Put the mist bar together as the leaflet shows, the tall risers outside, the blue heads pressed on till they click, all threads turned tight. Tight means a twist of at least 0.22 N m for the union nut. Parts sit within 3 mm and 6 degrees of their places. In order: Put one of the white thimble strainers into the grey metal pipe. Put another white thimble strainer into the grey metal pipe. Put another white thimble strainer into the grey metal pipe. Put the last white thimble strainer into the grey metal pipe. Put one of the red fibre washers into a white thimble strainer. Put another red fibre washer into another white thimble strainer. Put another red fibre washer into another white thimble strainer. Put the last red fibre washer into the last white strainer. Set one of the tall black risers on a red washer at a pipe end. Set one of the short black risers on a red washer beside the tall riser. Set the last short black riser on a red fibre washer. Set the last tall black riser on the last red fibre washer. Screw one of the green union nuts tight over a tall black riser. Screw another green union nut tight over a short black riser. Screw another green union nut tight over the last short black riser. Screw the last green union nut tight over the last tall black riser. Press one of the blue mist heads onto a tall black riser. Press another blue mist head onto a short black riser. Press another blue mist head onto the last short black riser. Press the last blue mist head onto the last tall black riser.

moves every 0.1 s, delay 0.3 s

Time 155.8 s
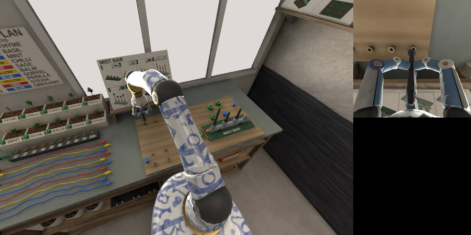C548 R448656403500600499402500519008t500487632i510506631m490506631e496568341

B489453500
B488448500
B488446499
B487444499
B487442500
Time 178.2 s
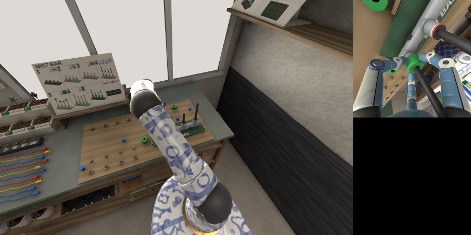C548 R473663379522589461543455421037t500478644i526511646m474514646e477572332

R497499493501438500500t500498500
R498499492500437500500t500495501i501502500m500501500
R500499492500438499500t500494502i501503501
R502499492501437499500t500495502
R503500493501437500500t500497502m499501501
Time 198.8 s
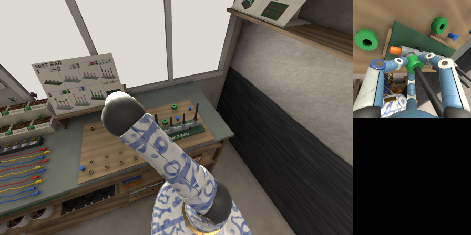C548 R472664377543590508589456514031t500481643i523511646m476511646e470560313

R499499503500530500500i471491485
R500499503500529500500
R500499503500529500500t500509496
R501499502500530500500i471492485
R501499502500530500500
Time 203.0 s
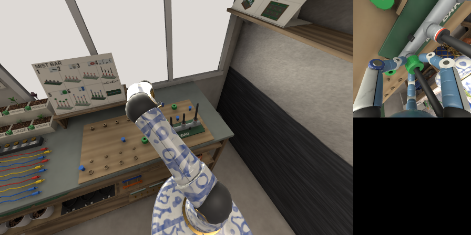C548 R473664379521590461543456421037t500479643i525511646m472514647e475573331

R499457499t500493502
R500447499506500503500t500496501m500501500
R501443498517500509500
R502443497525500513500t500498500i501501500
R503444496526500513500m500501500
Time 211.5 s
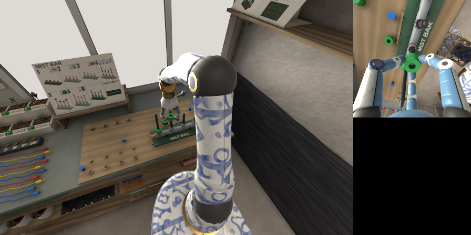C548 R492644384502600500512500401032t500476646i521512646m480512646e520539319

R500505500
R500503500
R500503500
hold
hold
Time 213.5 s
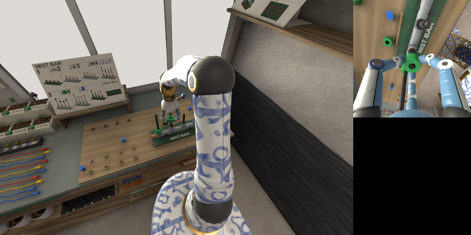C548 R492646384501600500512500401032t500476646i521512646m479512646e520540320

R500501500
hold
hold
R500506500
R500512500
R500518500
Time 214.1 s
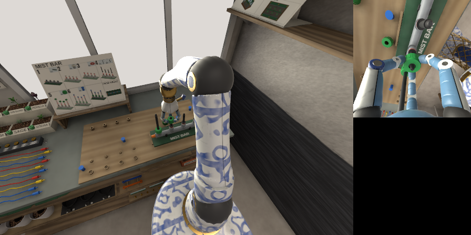C548 R492647384501600500512500401032t500476646i521512646m479512646e519540321

R500521500
R500521500
R500519500
R500514500
R500509500
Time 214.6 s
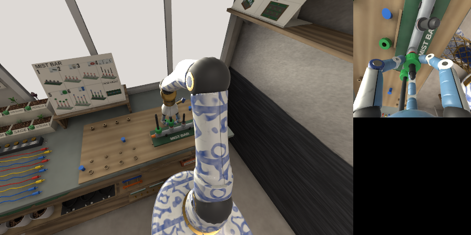C548 R492656384502600500512500401032t500476646i521512646m479512646e518544326

R500505500
R500504500500501500500
R500502500500509500500
R500502500500520500500
R500502501500534500500
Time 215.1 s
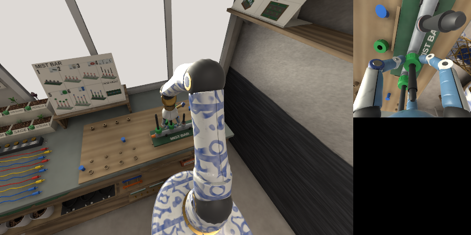C548 R492661384502600500512500401032t500476645i522513646m480512646e518545328

R500501501500544500500
R500502501500549500500
R500502500500549500500
R500501500500550500500t500510496i483493492
R500501501500550500500e485501497
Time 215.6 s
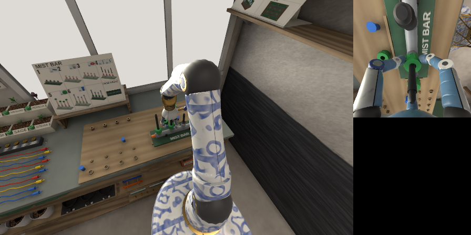C548 R492661385502600499460500408032t500476645i522512646m480513646e514545327

R500502501500550501500
R500501500500550501500
R500501500500550500500
R500501500500549500500
R500501500500549500500
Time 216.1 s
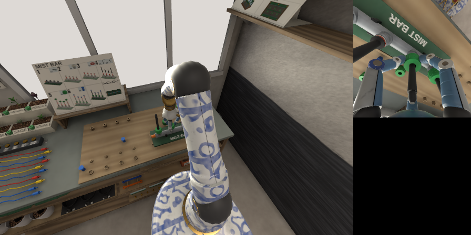C548 R493662385500600498404500473032t500476645i522512646m480512646e508545326

R500501500500550500500
R500501500500550501500
R500501500500548501500t500508498i487495495m511493496e486503496
R499501500500539500500t500503500i495498499m504498499
R499501500500529500500t500499500i501500500m499500500
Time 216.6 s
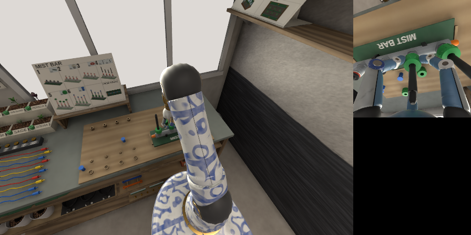C548 R493662385500600498419501558032t500476645i522512645m480512646e502546324

R500502500500516501500i501501500m499501500
Rt500499499i502502500
R499500500500501500500t500498500i502502500m498501500
Rt500498500
R500500500
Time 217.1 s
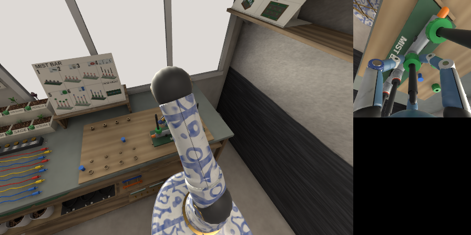C548 R493662385498600499459500591036t500474646i523513646m478513646e499547323

R501500500500498500500
R500499499500488500500t500499500m498501500
R500499498501476499500i501501500m497502500
R500499499501460500500t500498500
R500499500501448500500t500498501
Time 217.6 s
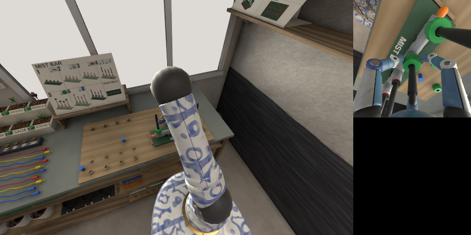C548 R493662385498600499457500590040t500472646i525514646m477514646e499547322

R500499501500442500500i501501501
R500500501500441500500
R500500501500441500500m499500500
R500500500500441500500
R500500500500441500500e511500504
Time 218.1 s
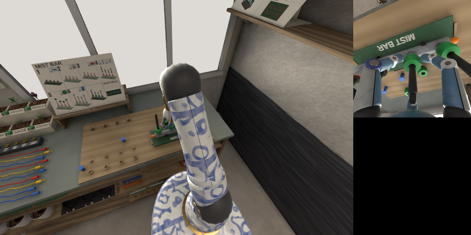C548 R493662384499600499404499528045t500469647i527515646m474516646e506545324

R500500501500441500500
R500500500500441500500
R500500500500441500500
R499500500500442500500
R499500500501443500500t500503500i497498500m502499501
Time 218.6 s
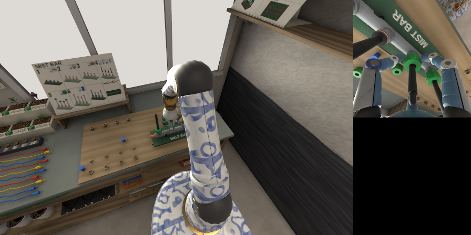C548 R493662385500600499430499429046t500469647i527516647m473515646e513545327

R500500500501453500500t500505500i495497500m507496501
R500500500500466500500t500505500i495497500m504498500
R500500500500482500500t500505500i495497500m505497500e510502503
R500499500500494500500t500505500i499499499m501499499
Rt500503499i494496498m506497498
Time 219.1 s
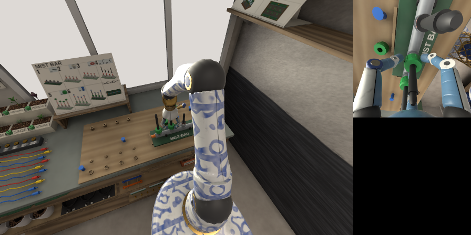C548 R492662385500600500518499402039t500473647i524514647m476514647e520546329

Rt500506497i489493495m512494495
R500500500500502500500t500510495i484491493m517492493
R501500500500512500500m516492493
R501499500500525500500t500507497i487494495m513494495
R501499500500540500500
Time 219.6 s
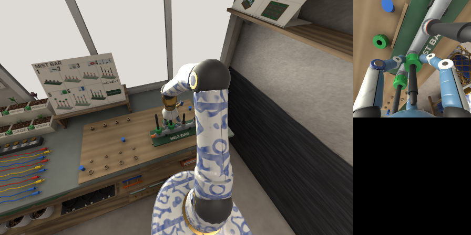C548 R492662384500600499528499404034t500476646i523513647m478512647e521546329

R501499500500552500500t500509497i485493494m514493494
R501499500500558500500t500510496i484492493m516492493
R501499500500558500500t500511495i482491492m518491492
R501499499500558500500
R500499499500559500500i482492492
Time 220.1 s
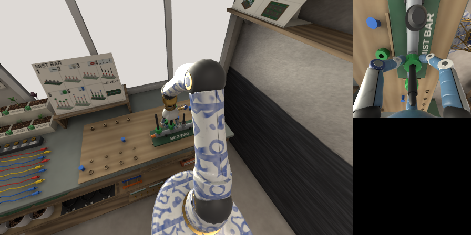C548 R493662384500600499464499407033t500476646i523512647m478511647e517545328

R500499499500559500500m517492492
R500499499500558500500e483499494
R500499499500558500500
R499499499500558500500
R499499499500558500500
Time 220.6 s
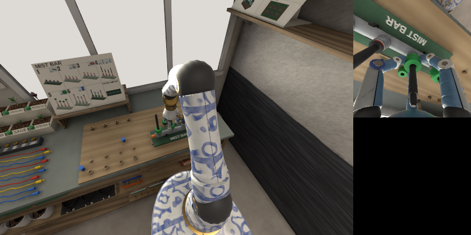C548 R493662384499600499401499486033t500476646i523512647m478511647e509545325

R499499499500557500500t500509496i486494494m513494494
R499499500500547500500t500503499i495498498m505498498
R499499500500532500500t500499500i501500500m500501500
R499499500500507500500t500499500i501501500m499501500
R499499500500482500500t500499500i502501500m499501500
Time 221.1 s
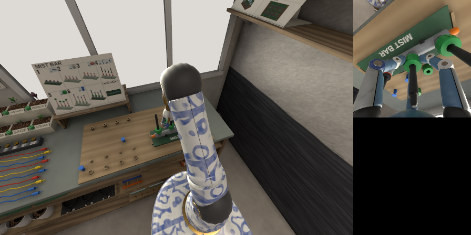C548 R493662384499600500438500578033t500476646i522512647m478511647e502546323

R500500500500460500500t500498500i502502500m499501500
R501500500500448500500t500497500i504502500m497502500
R501500501500442500500t500497500m498502500e512499504
R500500501500442500500i502501500m498502500
R500500500500442500500i500501500
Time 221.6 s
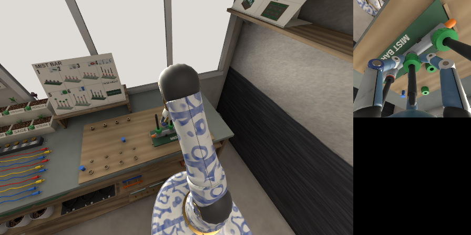C548 R493662384499600500417499555040t500472646i525514647m475513647e505545324

R501500500500441500500t500499500m499501500
R500500500500442500500
R499500500500442499500
R500499500500442499500
R500499500500442500500
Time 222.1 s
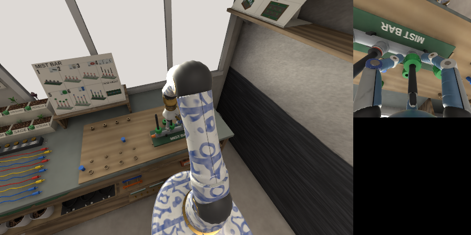C548 R493662384499600499407499463045t500470646i527515647m473515647e512545327

R500500500500441500500
R500500500500443500500t500502500i497498499m504499499
R500500500500454500500t500504500i495497499m506498499
R500500500500466500500t500504500i495497500
R500500500500482500500t500504500m504498500
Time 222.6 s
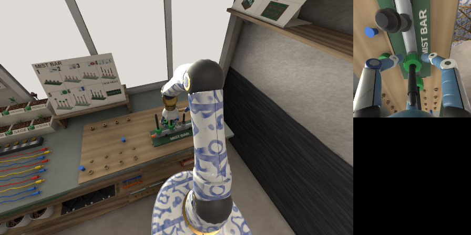C548 R493662384501600499487499401045t500470646i527515647m473515647e520546329

R500500500t500504500i501500500m499500500
Rt500504500
R500500500500500500500t500502499i495497498m504498498
Rt500506497i488493496m511494496
R500500499500502500500t500511495i483490493m517491493
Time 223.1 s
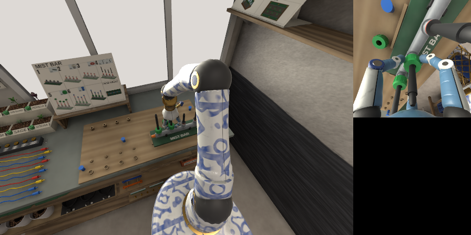C548 R493662385501600499528499404037t500476647i524514647m476513647e522546330

R500500500500512500500t500512495i483490493m517491493
R500499500500525500500i484491493
R500499500500540501500m515491493
R500500500500552501500i483492492
R500500500500557500500
R500500500500558500500
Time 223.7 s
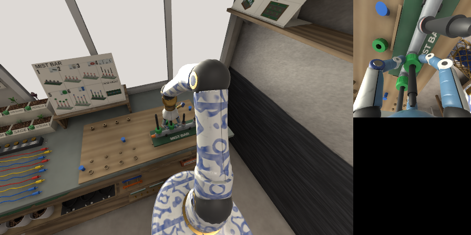C548 R493662384500600499495499400032t500476646i522511646m479512646e520546329

R500500500500559500500
R500499500500559500500
R500500500500558500500m514490493
R500500500500558500500e483500494
R500499500500559500500
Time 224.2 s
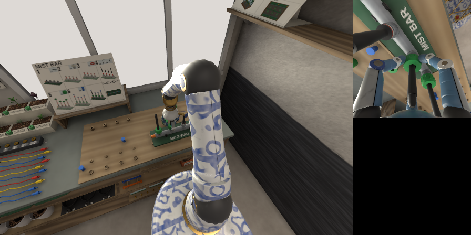C548 R493662384499600499416499446032t500476646i522511646m479512646e513545327

R500500500500559500500
R500500500500559500500
R499500500500557500500t500509496i487495495m510492495
R499500500500546500500t500503499i496498499m504497499
R500500499500532500500t500499500i501500500m500501500
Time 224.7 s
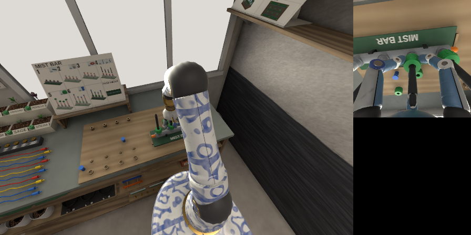C548 R493662384499600499418500557032t500476646i522511646m479511646e505545324

R500500500500507500500i501501500m499501500
R500500500500482500500t500499500i502501500m499501500
R500500500500460500500t500498500i502501500m498501500
R501500500500447500500t500497500i503502500m498502500
R500500501500443500500
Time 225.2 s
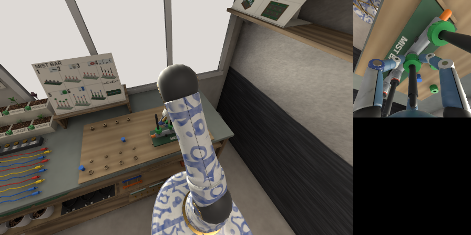C548 R493662384499600500448500585036t500474646i523512646m477512646e503546324

R500499501500442500500t500498500m498501500e512499504
R500499500500442500500i501502500m499501500
R500500500500441500500t500499500m499501500
R500500500500441500500t500499500
R500500500500442500500
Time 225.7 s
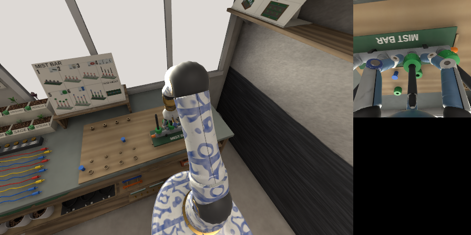C548 R493662384499600499400499506043t500471646i526514646m474514647e510545326

R500500500500442500500
R500500500500442500500
R500500500500442500500
R500500500500444500500t500502500i498499500m502499500
R500500500500453500500t500504500i496498500m504498500e508501502
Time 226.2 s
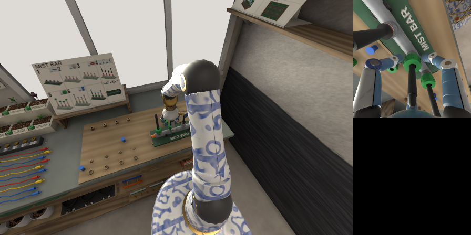C548 R493662384500600499447499415045t500470646i527515646m474515647e518546329

R500500500500466500500t500504500m504498500
R500500500500482500500t500504500i496498500m504498500e507501502
R500500500500494500500t500504500i501500500m504498500
Rt500504500i501500500m500500499
Rt500501500i497498499m504498499
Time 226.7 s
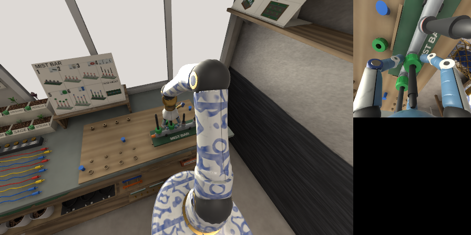C548 R493662384501600499527499404037t500474646i524514647m477513647e523547330

R501500500500502500500t500506497i489494496m510494496
R501500500500512500500t500511495i484491493m516491493
R500499500500525500500i486492494
R500499500501540500500t500508497i489494496m512493495
R500499500501551500500
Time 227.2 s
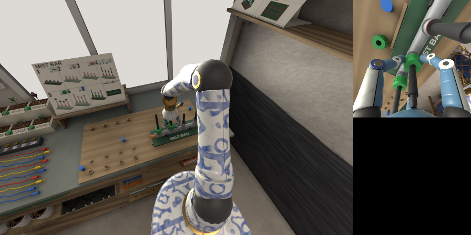C548 R493662384501600499525499403034t500476646i522513646m478513646e523547330

R500499500500557501500t500510496i486493494m514492493
R500499500500558501500t500511496i484493494m515491493
R500499500500559500500t500512495i483492493m516490492
R500499500500559500500
R500499500500559500500
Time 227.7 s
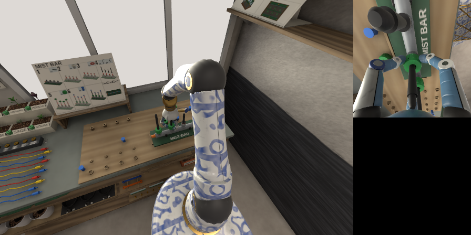C548 R493662384499600499446499416033t500476646i523512646m479512646e517546328

R500499499500559500500
R500500499500558500500
R500500500500558500500
R499499500500558500500e482501494
R499499499500557500500t500509496i488494495m512493495
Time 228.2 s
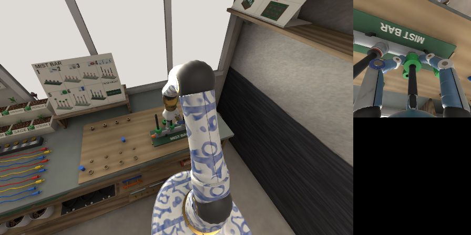C548 R493663384499600499400499507033t500476646i522512646m479512646e510545326

R499499499500547500500t500503499i496498499m504498499
R499499500500532500500t500499500i501500500m500501500
R500500500501507500500i502501500m500501500
R500500500501482500500t500499500i502501500m499501500
R500500500500460500500t500498500i502502500m499501500
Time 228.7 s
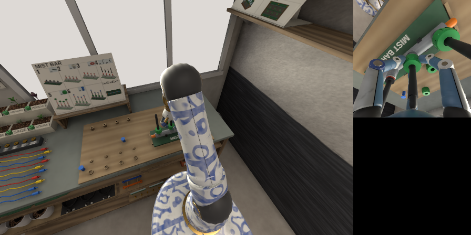C548 R493662384499600500448500585034t500475646i522512646m477512647e503546323

R500500500499448500500t500497500i503502500m497502499
R501500501500443500500
R501500501500441500500
R500500500500441500500t500499500m499501500
R500500500500442500500t500499500
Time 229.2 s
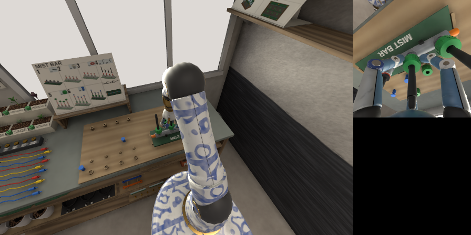C548 R493663384499600499411499546041t500471646i525514646m475513646e508545325

R500500500500442499500t500499500e510501504
R500500500500442499500t500499500i500501500
R499500500500441500500
R500499500500441500500
R500499500500442500500
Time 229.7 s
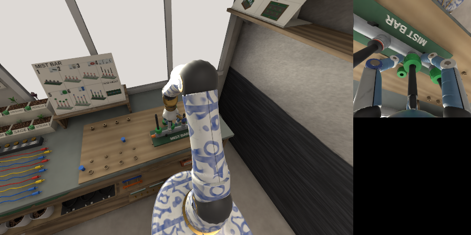C548 R493663384500600499417499445044t500470646i526515646m474515646e515546328

R500500500500444500500t500503500i498498500m502500500
R500500500500453500500t500505500i496497500m504499500
R500500500500466500500
R500500499500482500500t500505500i496498500m503498500
Rt500505500i501500500m503498500
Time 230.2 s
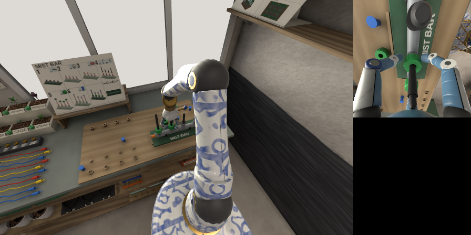C548 R493662385500600499505499400043t500471646i525515646m474515646e523547330

Rt500502500i501500500m503498500
R500500500500500500500t500503499i495497498m503498499
R500500500t500508496i488493495m509495496
R500500500500502500500t500509496i487492495m511494495
R500500500500512500500
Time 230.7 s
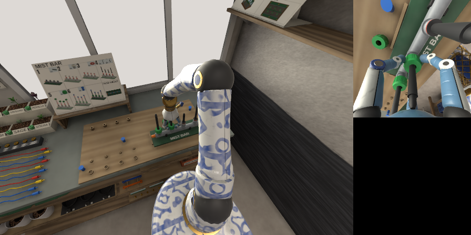C548 R493662384501600500528499404035t500476647i523513646m478513646e524547331

R500499500500525500500i489493496
R500499500500540500500i489494496
R500500500500552500500t500509496i488494495m510493495e484497495
R500500500500557501500t500510496i486493494m511491495
R500499500500559500500t500512495i484493493m513490494
R500499500500559500500i483492493
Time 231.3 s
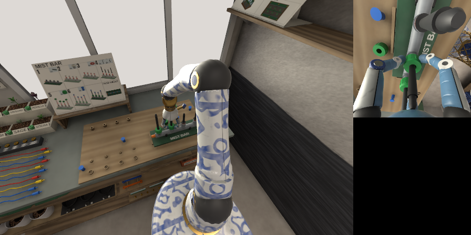C548 R493663384500600499485499401033t500476646i523512646m479513646e520546329

R500500500500558500500m514491493
R500500500500558500500m513491493
R500499500500559500500
R499499499501559500500
R499500499501558500500
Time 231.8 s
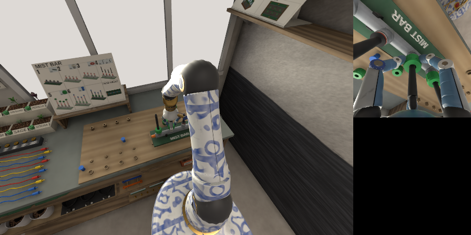C548 R493663384499600499406499465033t500476646i522512646m479512646e513546327

R499500500500558500500e482501494
R499500500500557501500t500510496i488495495m510493495
R499499500500547501500t500503499i496498499m504498499
R499499500500532500500t500499500i501500500m500501500
R499500500500506500500t500499500i502500500m500501500
